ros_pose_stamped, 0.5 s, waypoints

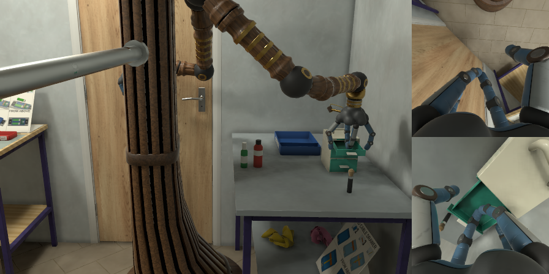R 722 -24 945, 1 7 -100, 100 -9 0, 130, tips 0 -75 179, 8 0 179, 0 75 179, -5 -1 179. L -284 537 1040, 0 0 -100, -5 -100 0, 150, tips 0 85 178, 8 0 181, 0 -85 179, -4 0 181. Base. Camera 44 -1639 1460, 4 96 -28, 100 -4 -1
right_pose: {position: {x: 0.7221, y: -0.0242, z: 0.9448}, orientation: {x: -0.739, y: -0.673, z: -0.028, w: 0.025}}
right_gripper: {position: 0.1302}
right_thumb: {thumb_x: 0.0000, thumb_y: -0.0747, thumb_z: 0.1790}
right_index: {index_x: 0.0076, index_y: -0.0001, index_z: 0.1791}
right_middle: {middle_x: -0.0002, middle_y: 0.0750, middle_z: 0.1790}
right_ring: {ring_x: -0.0046, ring_y: -0.0011, ring_z: 0.1792}
left_pose: {position: {x: -0.2839, y: 0.5374, z: 1.0398}, orientation: {x: -1.000, y: 0.025, z: 0.001, w: 0.001}}
left_gripper: {position: 0.1501}
left_thumb: {thumb_x: 0.0000, thumb_y: 0.0847, thumb_z: 0.1785}
left_index: {index_x: 0.0077, index_y: 0.0000, index_z: 0.1815}
left_middle: {middle_x: 0.0003, middle_y: -0.0850, middle_z: 0.1787}
left_ring: {ring_x: -0.0044, ring_y: 0.0000, ring_z: 0.1811}
base: {forward: 0.0000, left: 0.0000, turn_left: 0.000}

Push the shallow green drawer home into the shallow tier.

right_pose: {position: {x: 0.7203, y: -0.0590, z: 0.9852}, orientation: {x: -0.736, y: -0.671, z: -0.066, w: 0.061}}
right_thumb: {thumb_x: 0.0000, thumb_y: -0.0753, thumb_z: 0.1786}
right_index: {index_x: -0.0395, index_y: 0.0004, index_z: 0.1364}
right_middle: {middle_x: -0.0002, middle_y: 0.0749, middle_z: 0.1791}
right_ring: {ring_x: 0.0420, ring_y: 0.0005, ring_z: 0.1365}
left_pose: {position: {x: -0.2839, y: 0.5375, z: 1.0397}, orientation: {x: -1.000, y: 0.025, z: 0.001, w: 0.001}}
left_gripper: {position: 0.1497}
left_thumb: {thumb_x: 0.0000, thumb_y: 0.0855, thumb_z: 0.1784}
left_index: {index_x: -0.0443, index_y: 0.0000, index_z: 0.1348}
left_middle: {middle_x: 0.0003, middle_y: -0.0847, middle_z: 0.1787}
left_ring: {ring_x: 0.0465, ring_y: 0.0000, ring_z: 0.1354}
